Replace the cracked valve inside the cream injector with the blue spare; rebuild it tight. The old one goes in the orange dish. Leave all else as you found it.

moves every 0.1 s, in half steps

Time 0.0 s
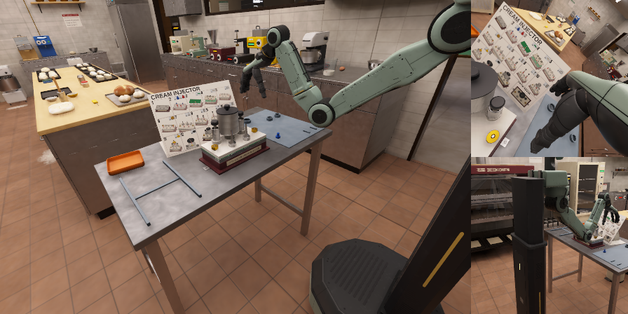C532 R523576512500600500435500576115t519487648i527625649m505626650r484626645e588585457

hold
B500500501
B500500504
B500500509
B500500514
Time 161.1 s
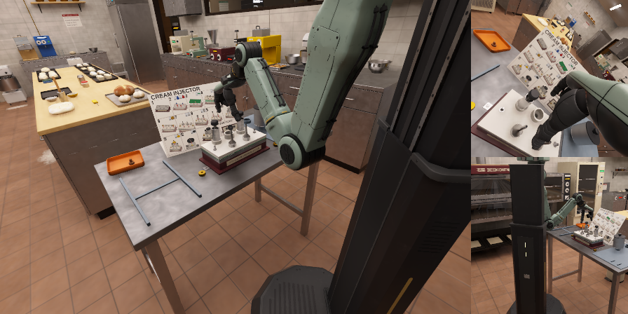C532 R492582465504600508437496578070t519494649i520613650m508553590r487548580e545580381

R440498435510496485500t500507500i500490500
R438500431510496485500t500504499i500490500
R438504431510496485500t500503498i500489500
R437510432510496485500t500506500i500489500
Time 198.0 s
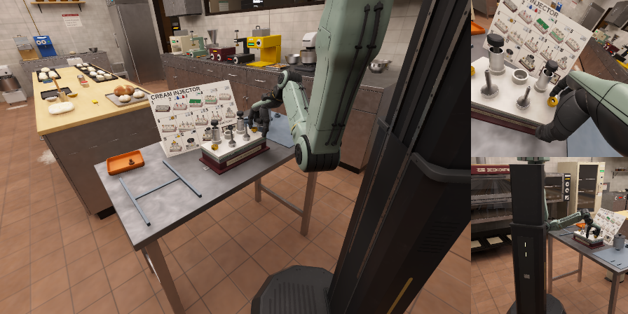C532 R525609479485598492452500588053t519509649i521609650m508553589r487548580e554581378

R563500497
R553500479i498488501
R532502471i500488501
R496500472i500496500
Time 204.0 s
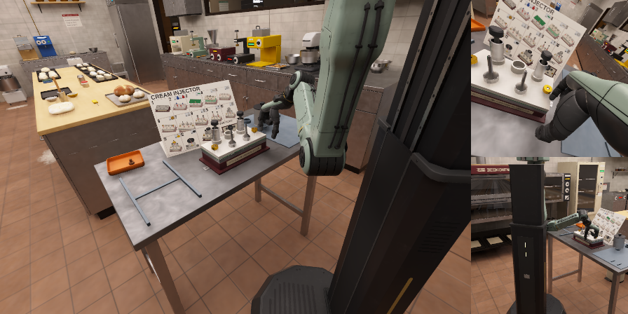C532 R534609474484598492453499588049t519509649i519600650m508553589r487548580e556581374

R436502488
R437502503i501504500
R450500517i501510500
R469500527i500513500
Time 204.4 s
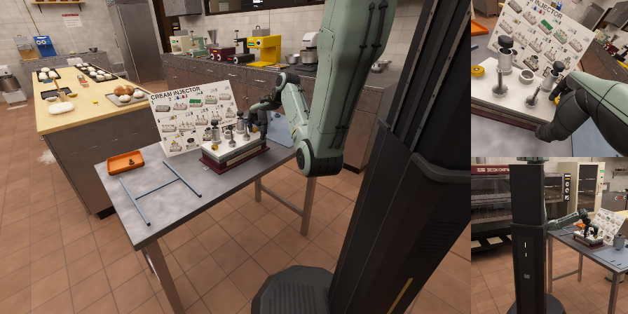C532 R522609475485599492452500588049t520509649i520602650m508553589r487548580e554581374

R501502527i500509499
R539500524i500501500
R549498518i500498500
R530498508i499494500
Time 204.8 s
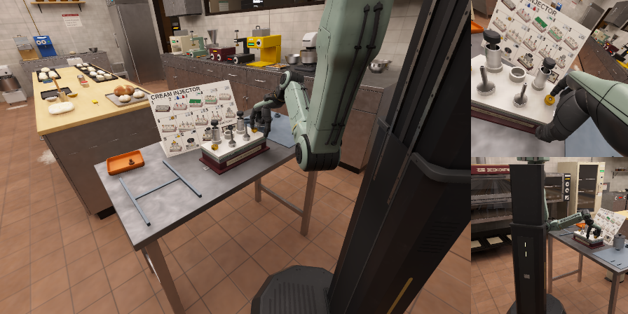C532 R528609480485598492452500588054t519509649i520611649m508553589r487548580e555581378

Ri499490501
Ri499489501
Ri500488501
Ri500487500
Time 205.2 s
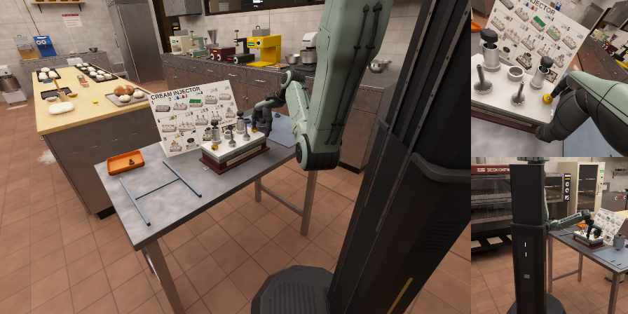C532 R528609480485599492453500588053t519509649i518609650m508553589r487548580e555581379

Ri501487500
R511502491i502486500
R533500481
R542500472i503487501
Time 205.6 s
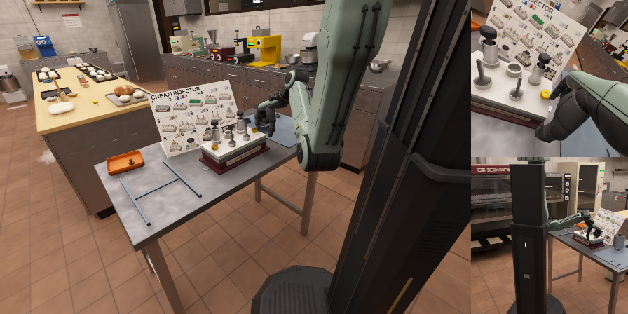C532 R533609479485599492453500588048t519509649i519598650m508553589r487548580e555581378

R529500470
R501500474i500504500
R460502479i499508500
R437502490i499508500
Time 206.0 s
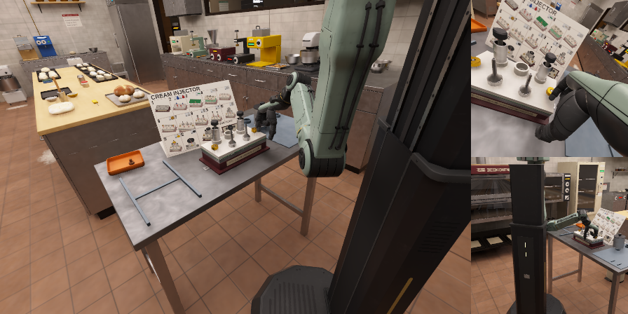C532 R530610473485599492453500588047t520509649i519596650m508553589r487548580e555582372

R437500503
R450500517i500511500
R469500527i500513500
R501500527
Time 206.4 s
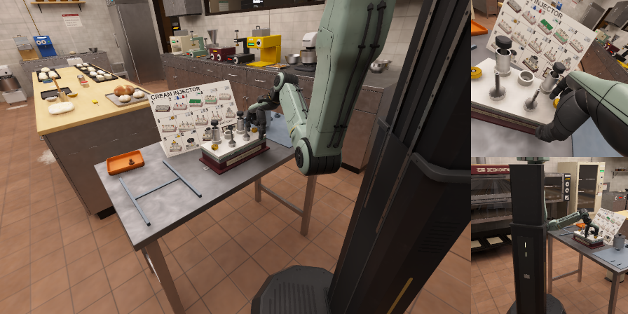C532 R521610477485599492452500588051t520509649i520605650m508553589r487548580e554581375

R539500524i500501500
R561500514i500498500
R563498497i499494500
R554500481i499488501
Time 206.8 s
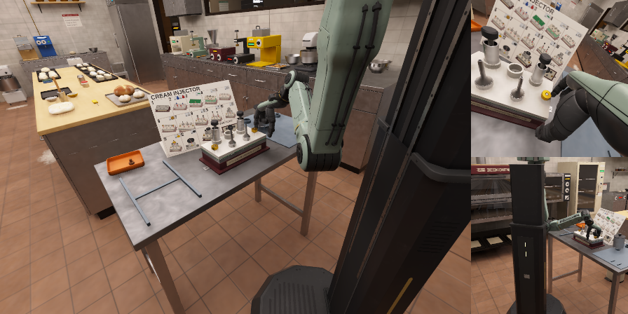C532 R533610479485598492452500588053t519509649i519609650m508553589r487548580e555581378

R534500471i500487501
R500500472i500496500
R458500475i500501500
R436500488
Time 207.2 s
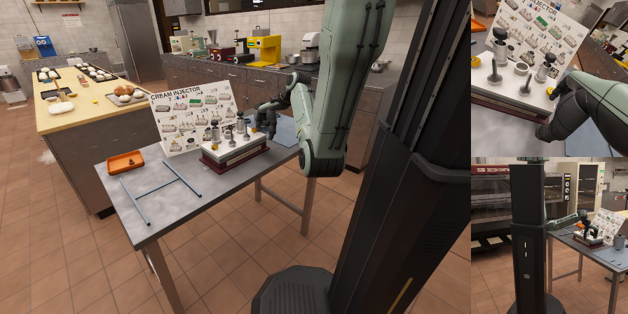C532 R530610473485599492453500588047t519509649i518596650m508553589r487548580e555582372

R436502504i501504500
R448502518i501511500
R469502527i500514500
R501500527
